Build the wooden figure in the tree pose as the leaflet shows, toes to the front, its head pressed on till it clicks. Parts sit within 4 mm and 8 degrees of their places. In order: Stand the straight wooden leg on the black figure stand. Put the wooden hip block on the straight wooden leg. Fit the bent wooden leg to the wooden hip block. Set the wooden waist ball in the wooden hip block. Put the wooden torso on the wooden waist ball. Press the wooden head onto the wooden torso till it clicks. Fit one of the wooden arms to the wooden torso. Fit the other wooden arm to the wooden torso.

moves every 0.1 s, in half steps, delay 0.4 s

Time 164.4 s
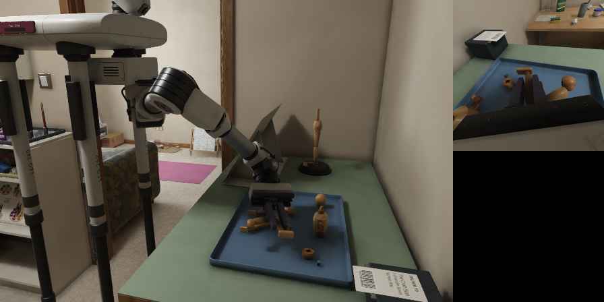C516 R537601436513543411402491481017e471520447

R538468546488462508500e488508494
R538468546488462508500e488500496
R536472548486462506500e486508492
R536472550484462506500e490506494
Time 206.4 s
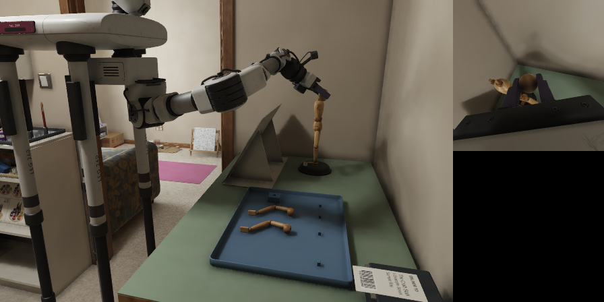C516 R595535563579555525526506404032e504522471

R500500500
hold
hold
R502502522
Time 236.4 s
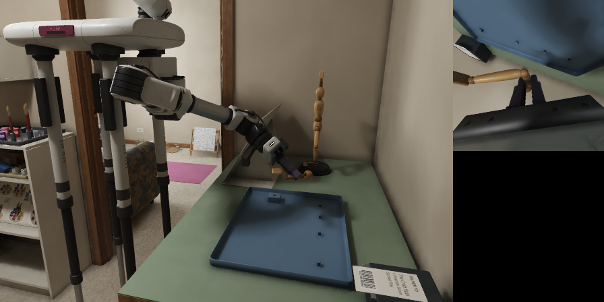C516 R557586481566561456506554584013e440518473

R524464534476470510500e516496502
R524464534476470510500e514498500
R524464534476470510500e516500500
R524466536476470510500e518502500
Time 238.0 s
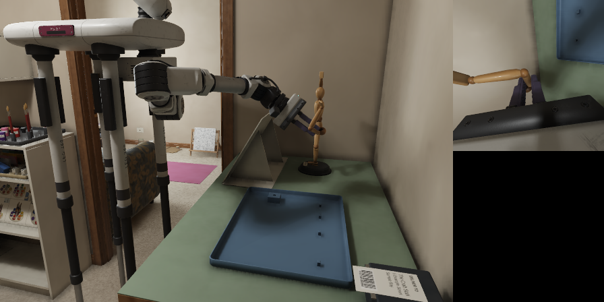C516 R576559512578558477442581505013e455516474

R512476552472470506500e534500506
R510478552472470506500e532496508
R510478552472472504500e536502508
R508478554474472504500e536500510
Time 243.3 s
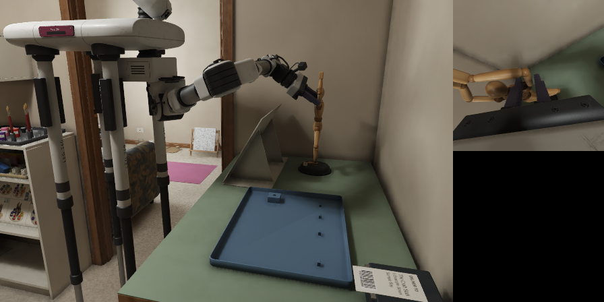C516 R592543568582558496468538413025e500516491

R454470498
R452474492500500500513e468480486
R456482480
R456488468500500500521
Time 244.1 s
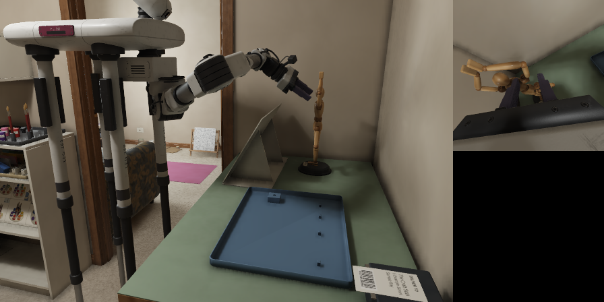C516 R581537567582558496469538413038e493513487

R454498450
R468498464e446514480
R484500480
hold
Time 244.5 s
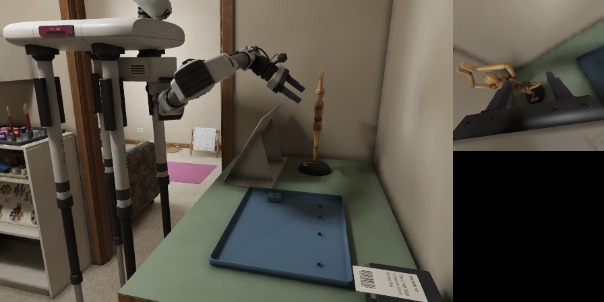C516 R570536555581558496468538413072e479517479

hold
hold
hold
hold
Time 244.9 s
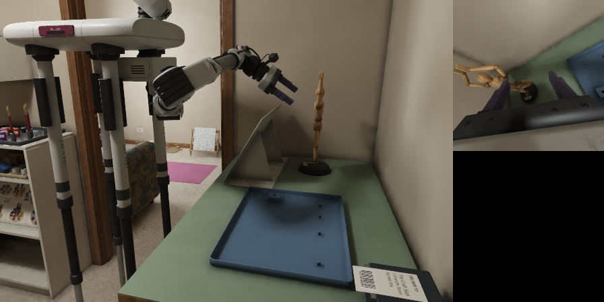C516 R563536547582558496469538413080e468521474

hold
hold
hold
hold
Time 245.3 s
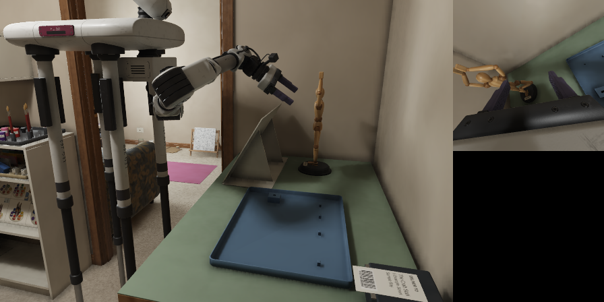C516 R563536547581558496469538413080e468521474

hold
hold
hold
hold
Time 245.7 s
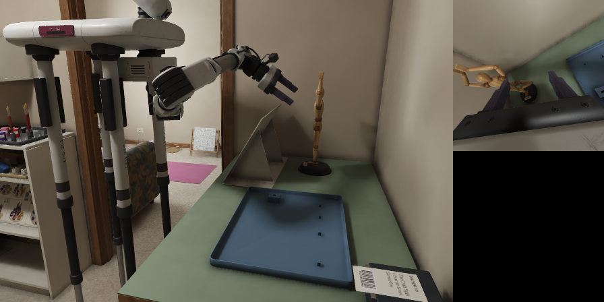C516 R563536547581558496469538413080e468521474

done
